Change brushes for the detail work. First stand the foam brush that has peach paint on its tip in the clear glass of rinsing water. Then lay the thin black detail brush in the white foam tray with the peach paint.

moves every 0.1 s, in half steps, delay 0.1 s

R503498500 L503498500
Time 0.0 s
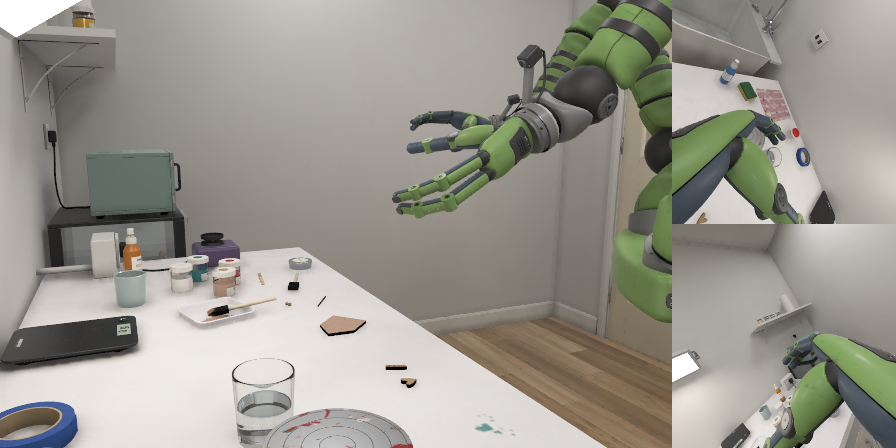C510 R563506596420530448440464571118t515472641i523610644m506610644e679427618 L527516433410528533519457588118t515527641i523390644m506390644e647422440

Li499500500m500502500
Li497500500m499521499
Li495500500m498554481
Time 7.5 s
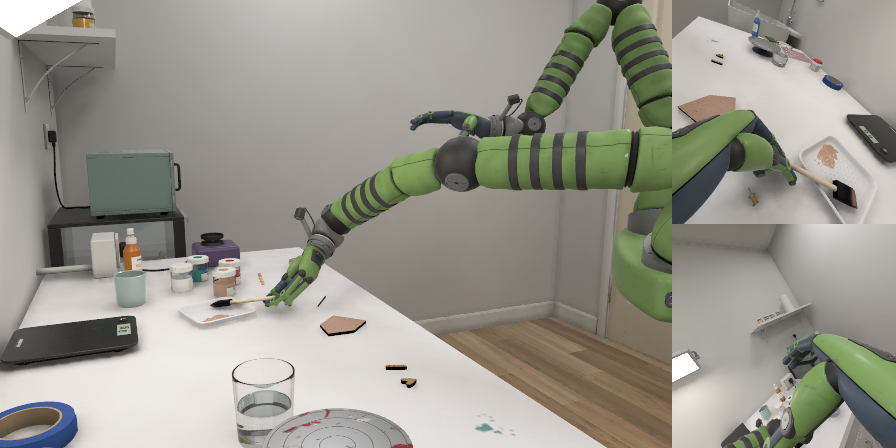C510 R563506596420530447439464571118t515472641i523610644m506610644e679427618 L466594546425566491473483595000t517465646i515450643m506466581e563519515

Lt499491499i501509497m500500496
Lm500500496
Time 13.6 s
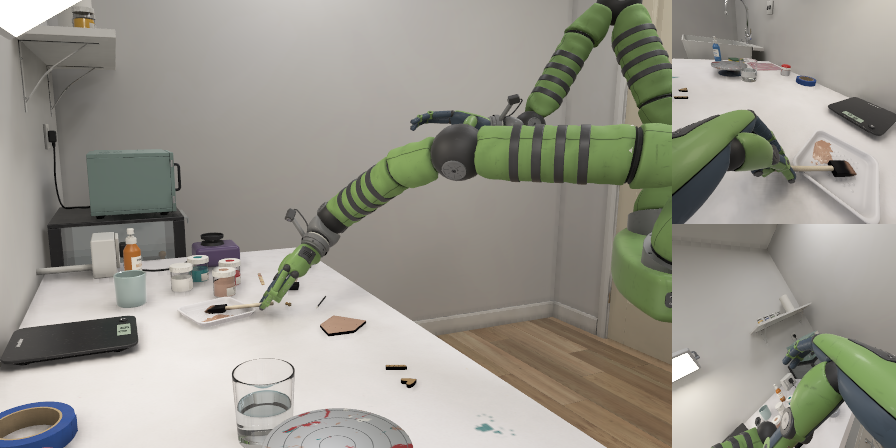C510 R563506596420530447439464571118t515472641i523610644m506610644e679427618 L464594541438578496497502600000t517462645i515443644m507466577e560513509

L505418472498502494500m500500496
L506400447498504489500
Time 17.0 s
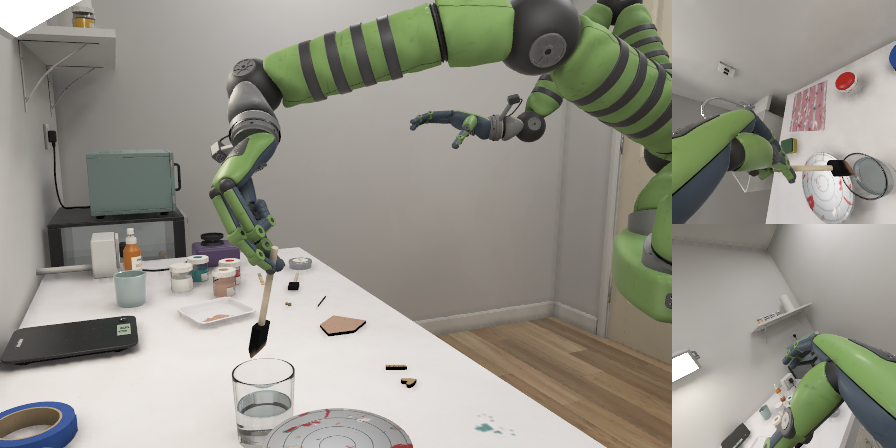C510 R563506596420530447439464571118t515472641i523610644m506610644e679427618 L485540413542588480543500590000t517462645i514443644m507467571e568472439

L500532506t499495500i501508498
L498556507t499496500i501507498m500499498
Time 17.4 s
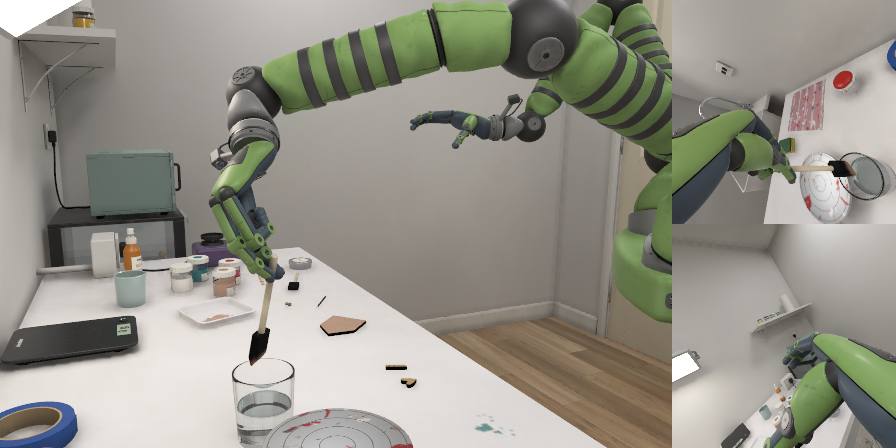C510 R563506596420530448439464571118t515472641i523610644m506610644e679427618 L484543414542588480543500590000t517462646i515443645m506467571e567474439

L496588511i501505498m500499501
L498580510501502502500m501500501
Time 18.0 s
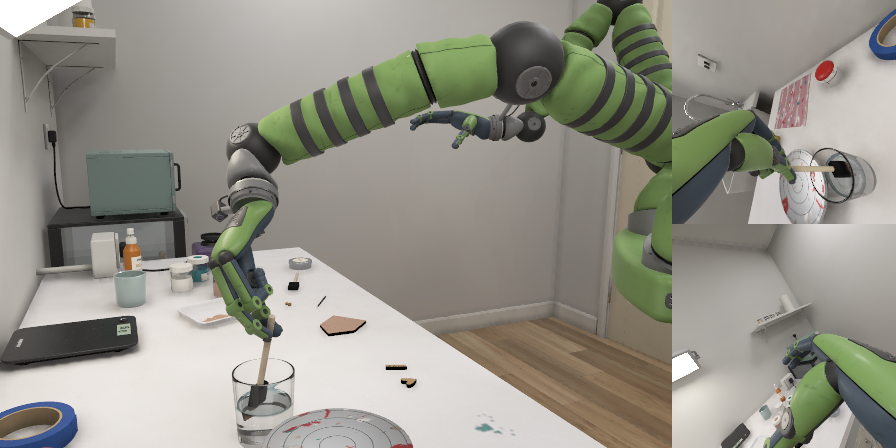C510 R563506596420530448439464571118t515472641i523610644m506610644e679427618 L483562415542589480544500590000t517462646i515442644m507467573e564482439

L503514500
Lt499498500
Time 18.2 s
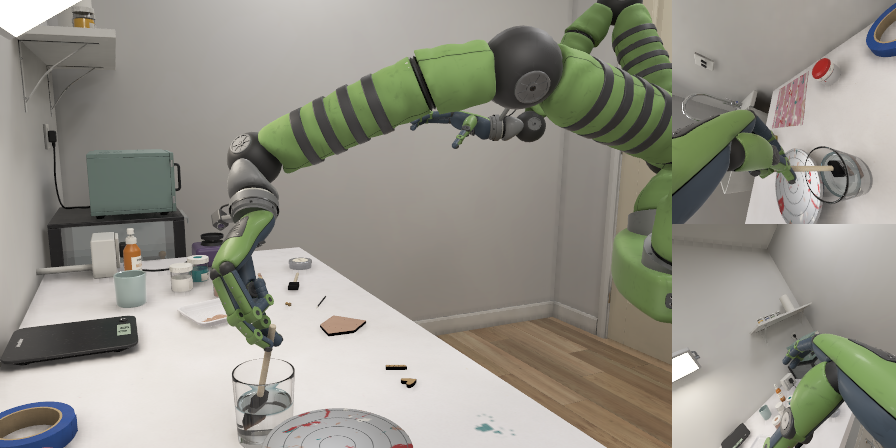C510 R563506596420530448439464571118t515472641i523610644m506610644e679427618 L483565416542589480544500590000t517462645i515442644m507467573e563483439

Lm500500502
hold
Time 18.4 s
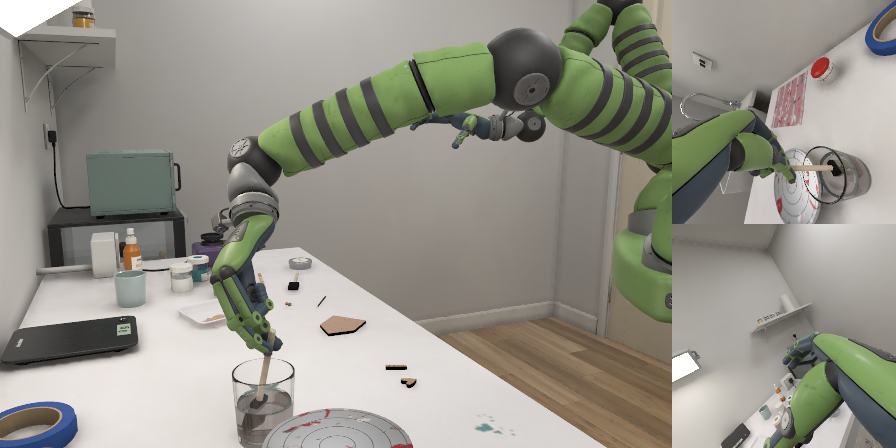C510 R563506596420530448439464571118t515472641i523610644m506610644e679427618 L483566415542589480544500590000t517462645i515442644m507466573e563483439

hold
hold
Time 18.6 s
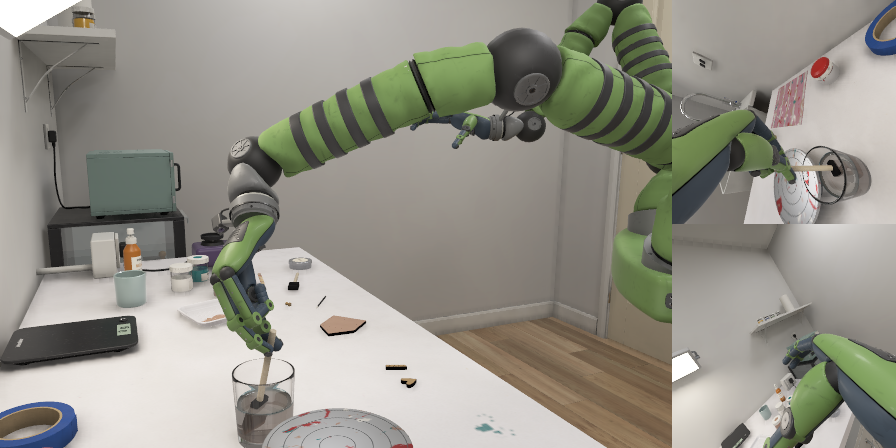C510 R563506596420530448439464571118t515472641i523610644m506610644e679427618 L483566415542589480544500590000t517463646i515442644m506467574e563483438

hold
L503496503
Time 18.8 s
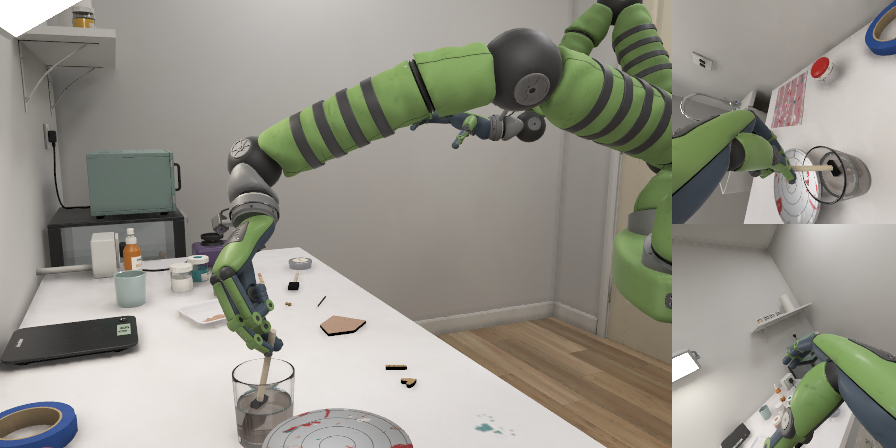C510 R563506596420530448439464571118t515472641i523610644m506610644e679427618 L483566415542589480544500590000t517463646i515442644m506467574e563483438

hold
hold
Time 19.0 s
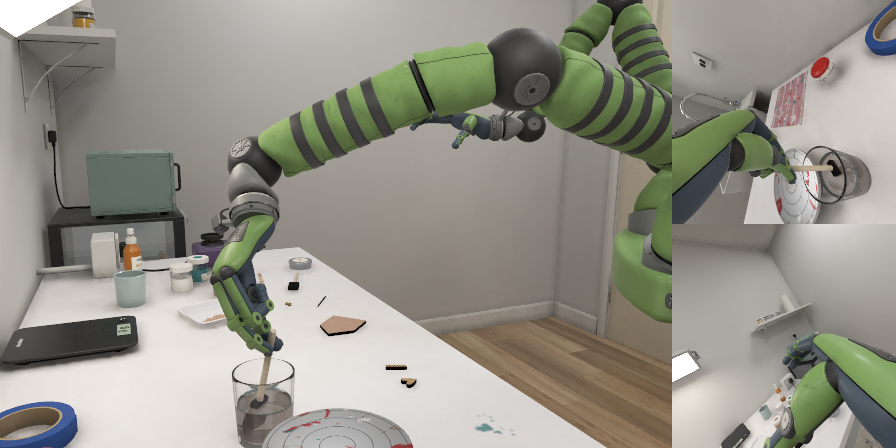C510 R563506596420530447439464571118t515472641i523610644m506610644e679427618 L483566415542589480544500590000t517463646i515442644m506467574e563483438

hold
hold
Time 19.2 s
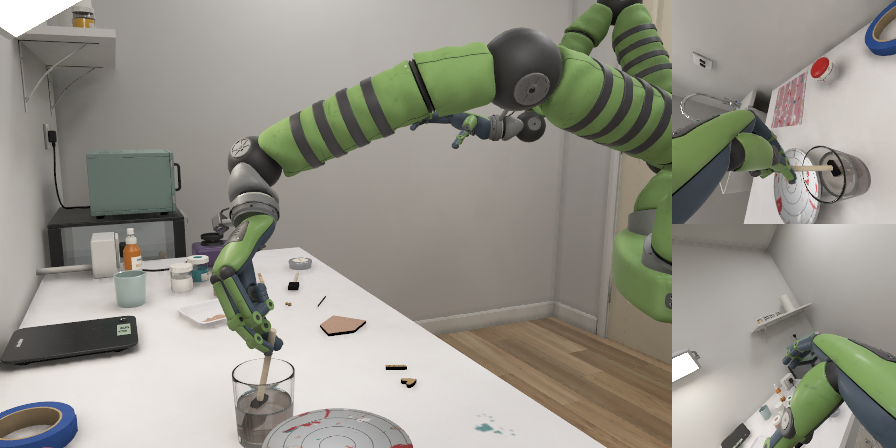C510 R563506596420530447439464571118t515472641i523610644m506610644e679427618 L483565416542589480544500590000t517463646i515442644m506467574e563483439

Lt499501500i501500500m500500503
Lt499514503i500484503m499498520
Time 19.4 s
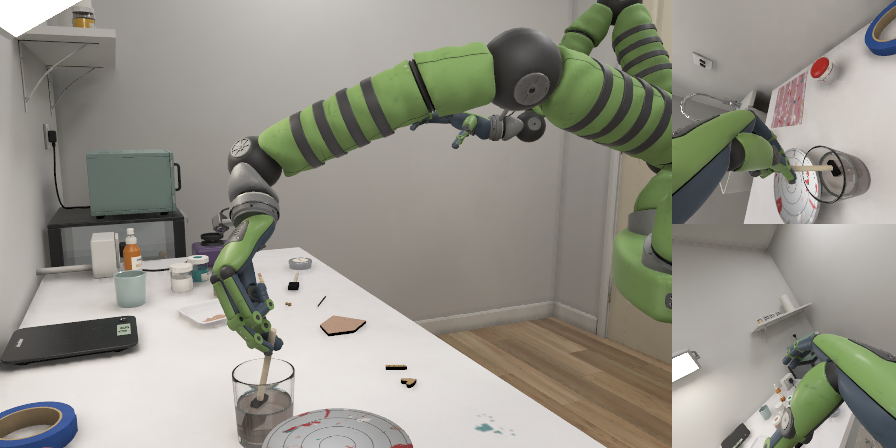C510 R563506596420530447439464571118t515472641i523610644m506610644e679427618 L483565416542589480544500590000t517463646i515442644m506467574e563483439

Lt498542501i503468503m498484548
Lt497561495i504458500m498440564
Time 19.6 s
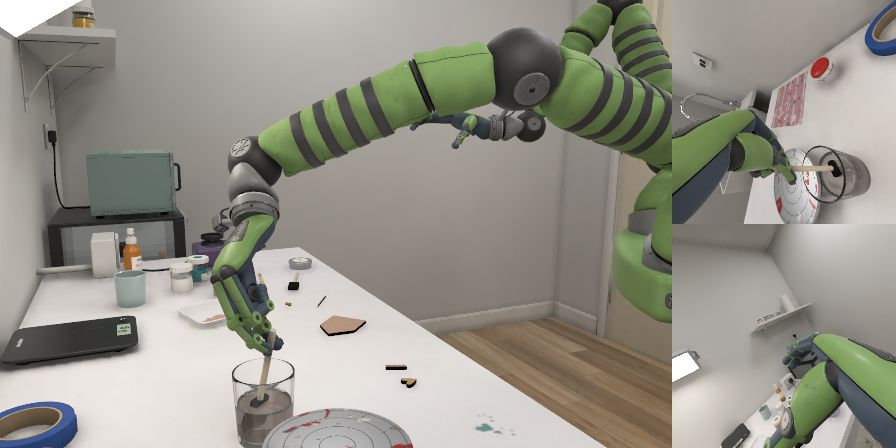C510 R563506596420530447439464571118t515472641i523610644m506610644e679427618 L483565416542589480544500590000t517465646i515439645m506468579e563483439

Lt499548494i503467497m499427548
Lt501523495i506478496m501449520
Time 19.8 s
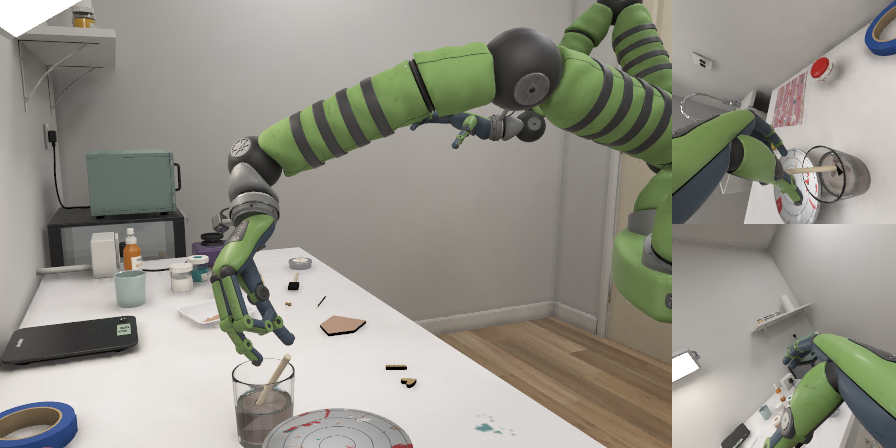C510 R563506596420530447439464571118t515472641i523610644m506610644e679427618 L483565416542589480544500590052t515499648i517412647m505451623e563483439

Lt501511496i505489498m502481502
Lt500506498m502489500
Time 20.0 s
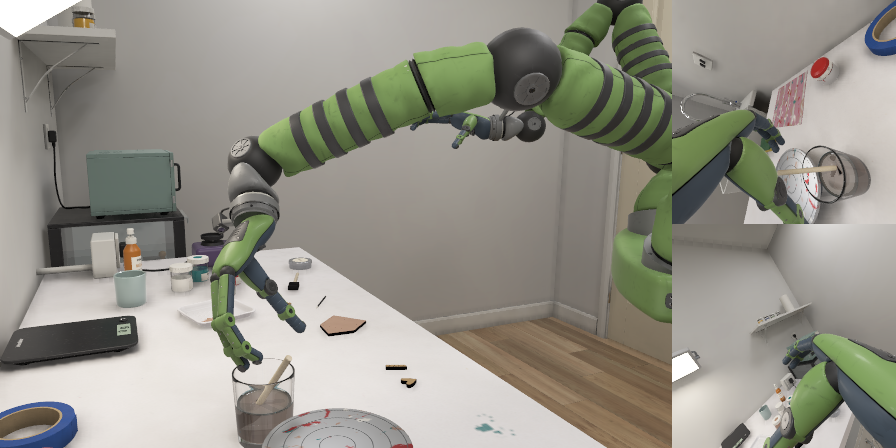C510 R563506596420530447439464571118t515472641i523610644m506610644e679427618 L483565416542589480544500590109t515522643i519395645m505401644e563483439

Lm501490500
L503494500t500495501i500502500m500504500
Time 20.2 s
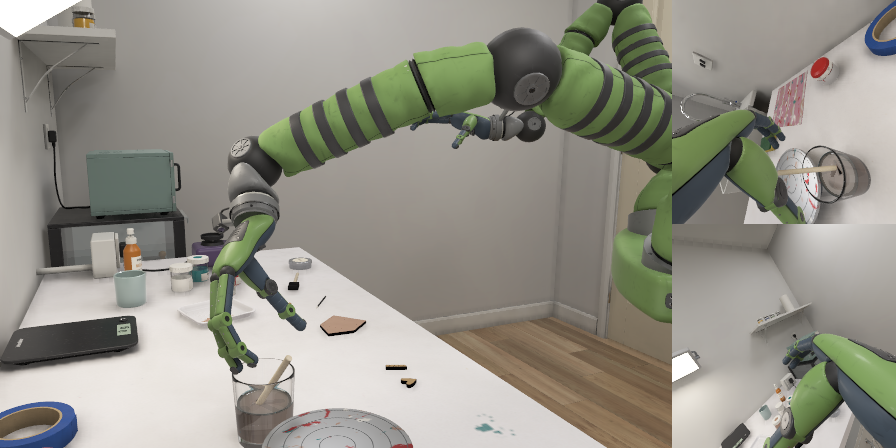C510 R563506596420530447439464571118t515472641i523610644m506610644e679427618 L483565416542589480544500590117t515526641i523390644m506397644e563483439

L500478503t500486502i500508500m500511500
L497456505t500488504i500512500m500512500
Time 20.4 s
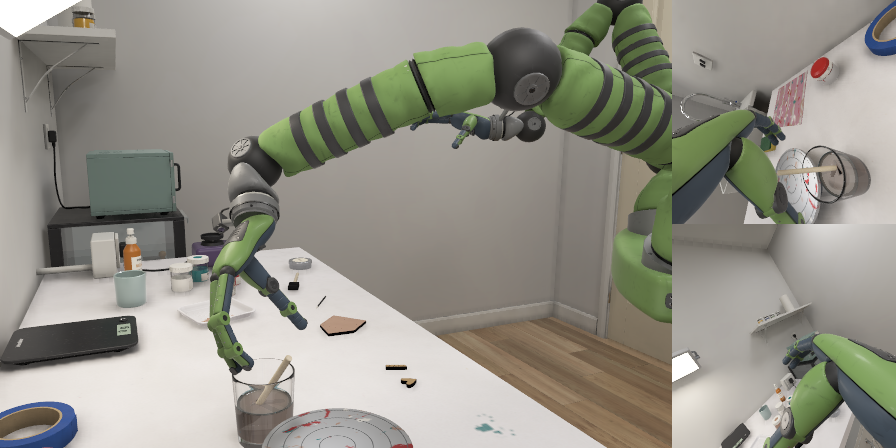C510 R563506596420530447439464571118t515472641i523610644m506610644e679427618 L483565416542589480544500590118t515526642i523390644m506392644e563483439

L492422515t500487501i500512500m500511500
L490400528503504500500t500491500i500512500m500512500
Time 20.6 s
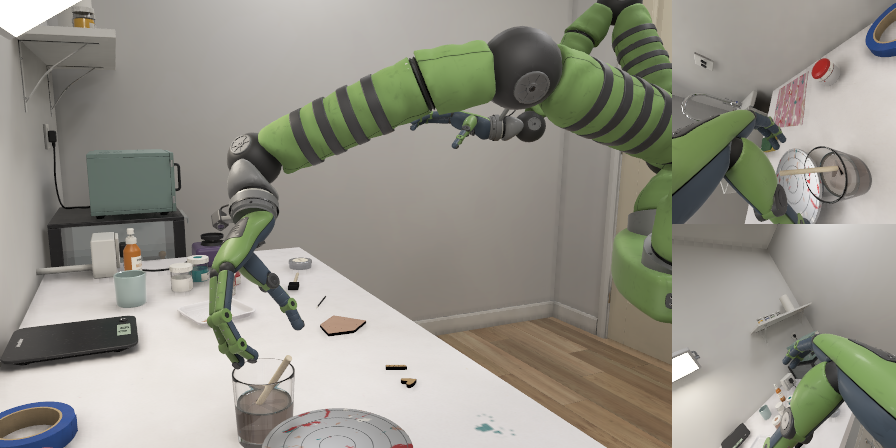C510 R563506596420530447439464571118t515472641i523610644m506610644e679427618 L483563416542589480544500590101t515516644i523397644m506402644e563483439

L493408562506512500500t500489500i500512500m500512500
L501434598510522499500t499496500i500512500m500512500
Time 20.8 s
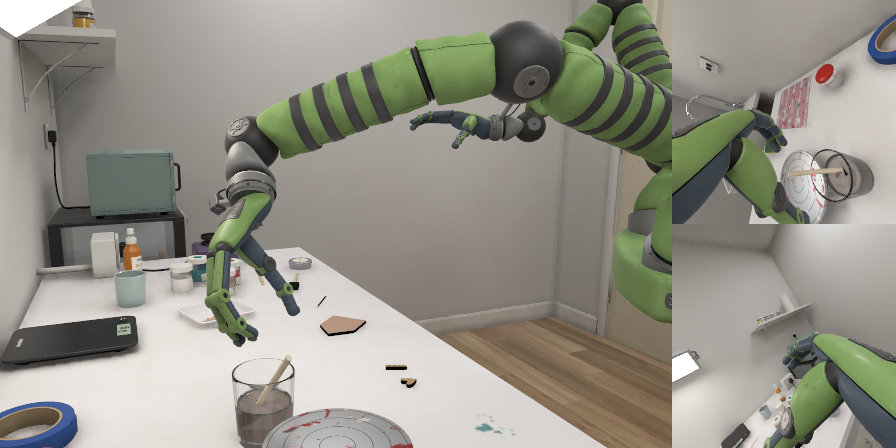C510 R563506596420530448439464571118t515472641i523610644m506610644e679427618 L482557417541589480544500590087t516509644i523405644m506409644e564480440

L508474628513530499500t499497500i500512500m500512500
L514504644516536500500t500497498i500512500m500512500
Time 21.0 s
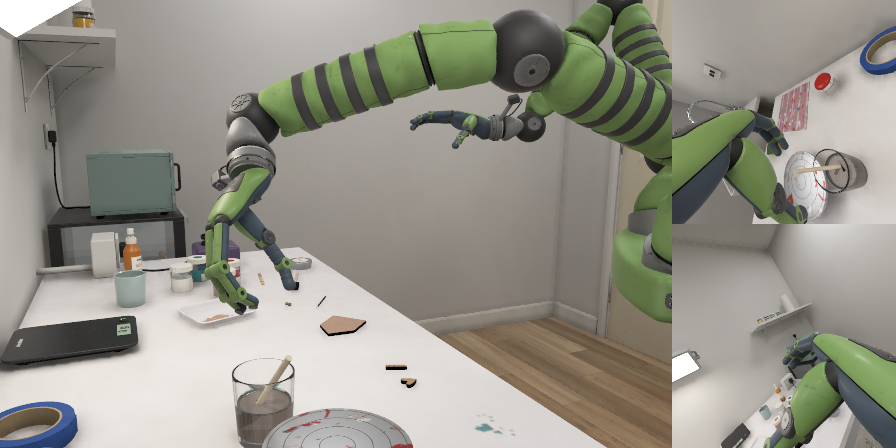C510 R563506596420530448439464571118t515472641i523610644m506610644e679427618 L481550423540589480548498588076t515506646i523413644m506417644e565476442

L517524650517538498500t501494499i500512500m500512500
L520532650517538498500t500494501i500512500m500512500
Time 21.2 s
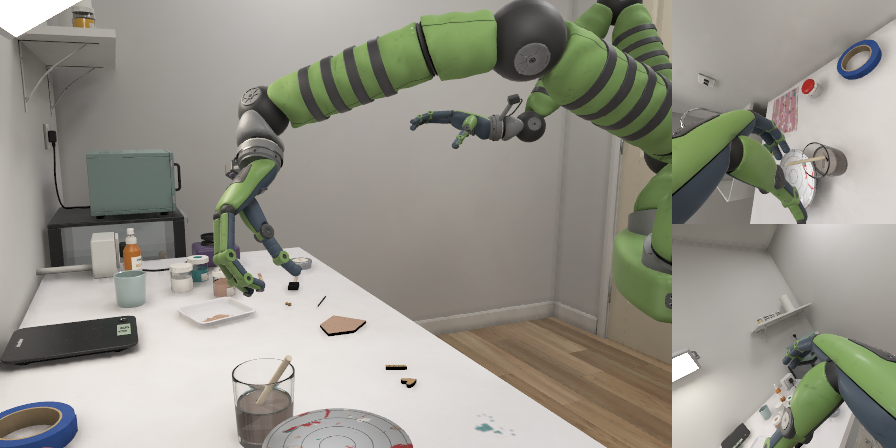C510 R563506596420530447439464571118t515472641i523610644m506610644e679427618 L481550434539590480556495583068t515505645i523420644m506424644e566473443

L521534652520536499500t500490501i500512500m500513500
L521536652520536499500t500490501i500512500m500513500
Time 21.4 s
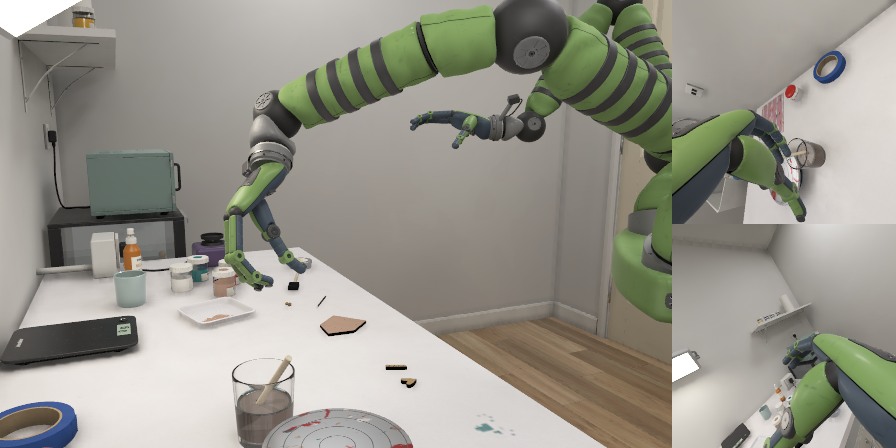C510 R563506596420530447439464571118t515472641i523610644m506610644e679427618 L482552446537591480564491576057t515502645i523428644m506432644e567471445

L521536652520536499500t500489501i500512500m500506500
L520536650518538500500t500488501i500506500m500504500e488510526
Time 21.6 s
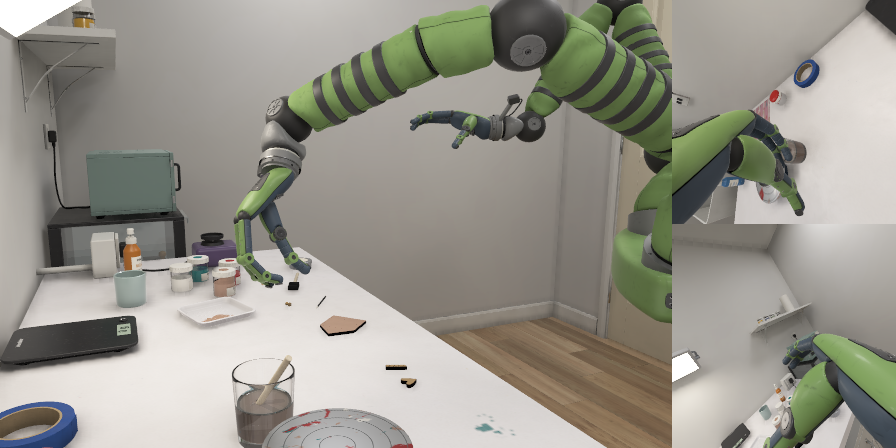C510 R563506596420530447439464571118t515472641i523610644m506610644e679427618 L484555458535592481571487569042t515495646i523435644m506440644e567470447

L520536650518538500500t500488501i500505500
L520536650518538500500t500488501i500503500
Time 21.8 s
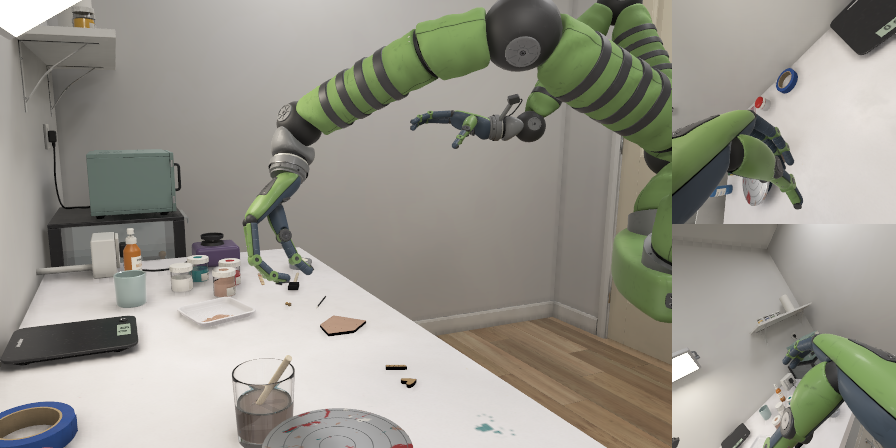C510 R563506596420530447439464571118t515472641i523610644m506610644e679427618 L485558469534592482578483560032t515489646i523442644m506443644e566470449

L520534650518536500500t500493500i500501500
L520536650517536498500t500498500i499503499m500502499
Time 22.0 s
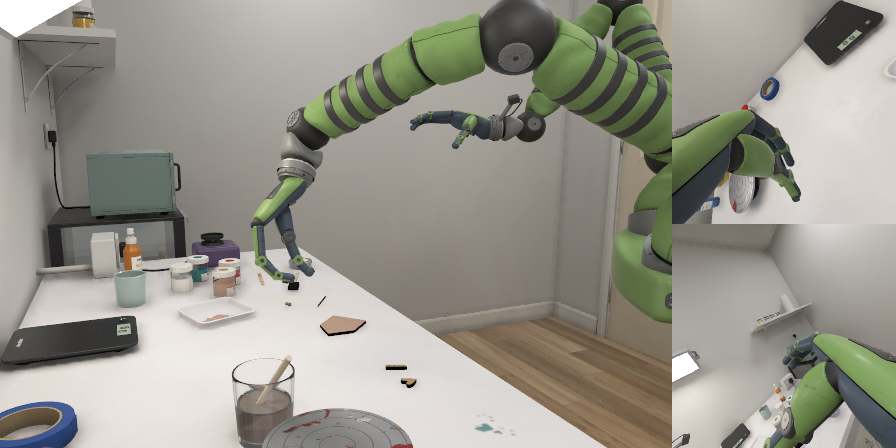C510 R563506596420530448439464571118t515472641i523610644m506610644e680427618 L486561481532593483584481551022t515481647i523444644m506444644e565471451

L520536650517536498500i500501500m500500499
L518536649517538498500t500496500
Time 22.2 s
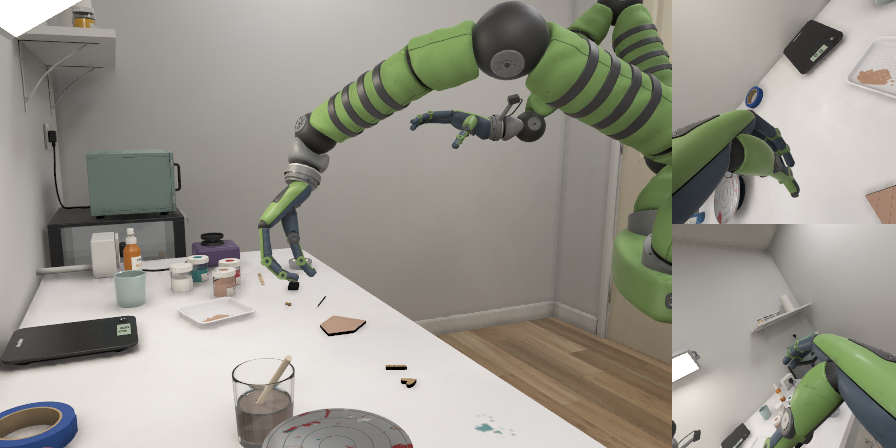C510 R563506596420530448439464571118t515472641i523610644m506610644e680427618 L487564493531594484588478542019t515478647i523444644m506445644e563473454

L520536650518538500500m500499500
L518536649518538500500
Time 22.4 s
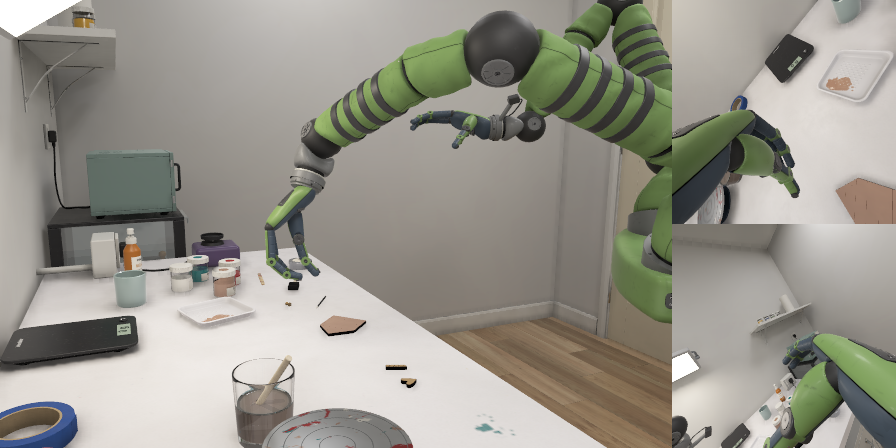C510 R563506596420530448439464571118t515472641i523610644m506610644e680427618 L488567505530594485592476532018t515478647i523445644m506445643e562475458

L518536649518536500500t500500499i500501499
L518536649520536499500t500496500i499503499m500502500
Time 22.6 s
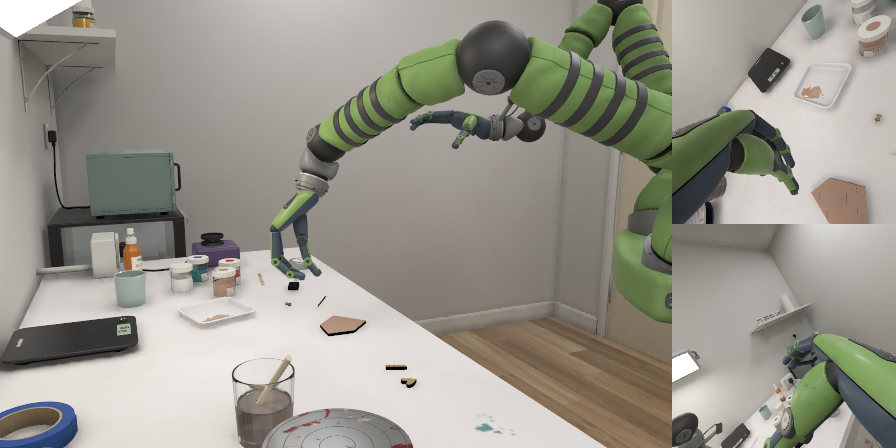C510 R563506596420530448439464571118t515472641i523610644m506610644e680427618 L489570517528595487595475521015t515475647i523445644m506444643e560478462

L519542646520536499500t499500500i500499500m500499500
L517550641518538500500t500499500m500500501
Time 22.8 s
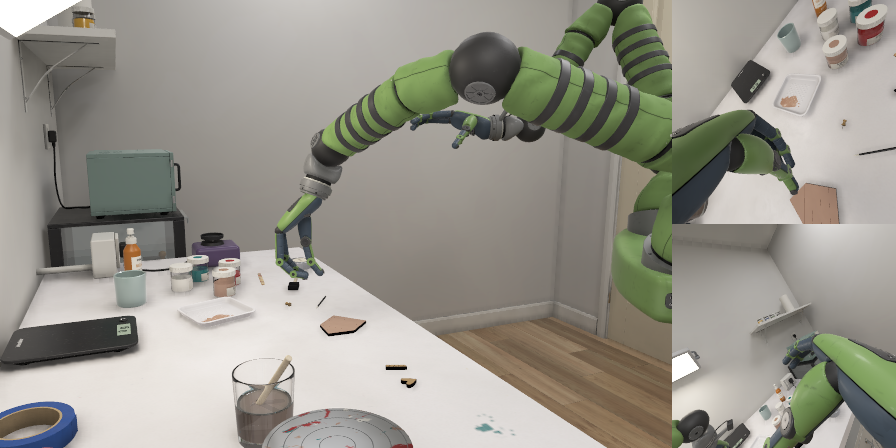C510 R563506596420530448439464571118t515472641i523610644m506610644e680427618 L490573528527595488596474510014t515475646i523446643m506445643e559481467

L517558629518536500500
L514560613516532500500
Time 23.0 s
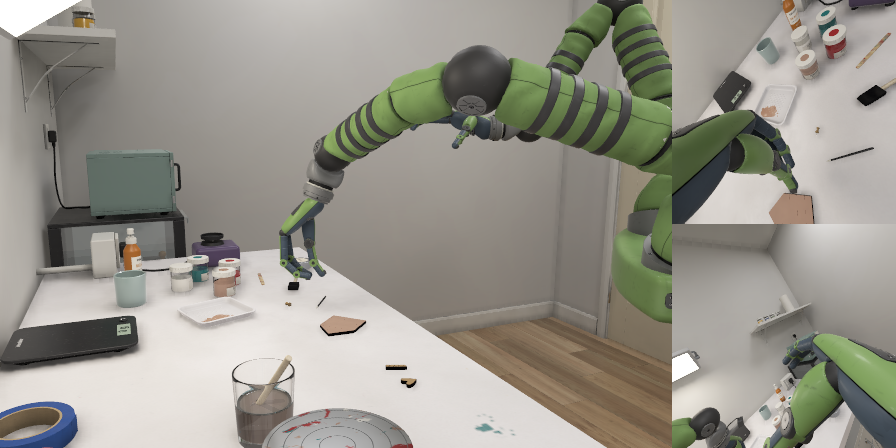C510 R563506596420530448439464571118t515472641i523610644m506610644e680427618 L491577540527596491596473499014t515474647i523445644m506444644e557485472

L511554586513524499500m500500499
L509542562510518499500
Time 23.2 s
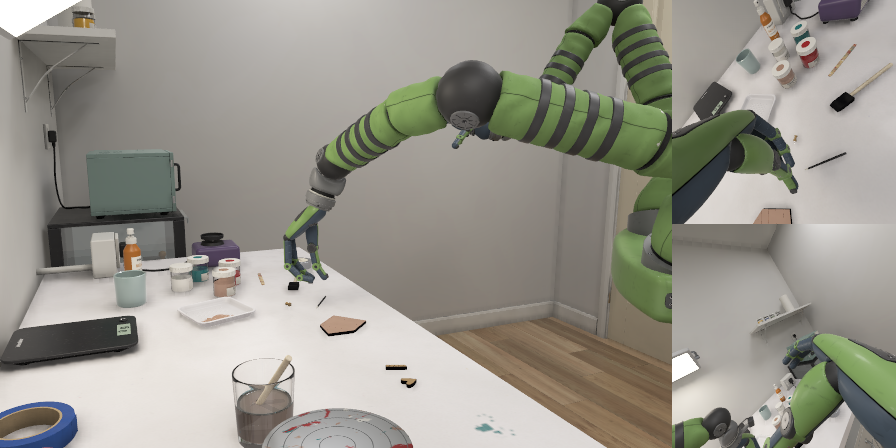C510 R563506596420530448439464571118t515472641i523610644m506610644e680427618 L492582550526596492596473489014t515474647i523444644m506444644e556490476

L506526537
L505512517504506502500
